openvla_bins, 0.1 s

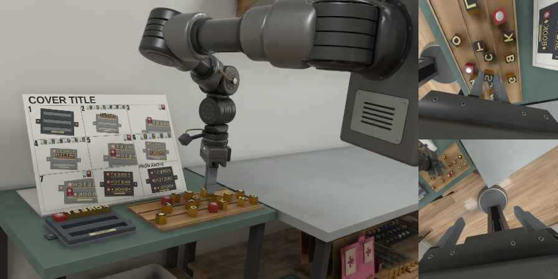R 341 -205 1009, -10 97 21, 92 1 39, 110. L 1 128 1178, -10 97 21, -22 -23 95, 20. Camera 430, 10 -97 -21

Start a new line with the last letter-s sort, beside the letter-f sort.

128 128 128 128 128 128 255 123 125 123 126 144 131 0
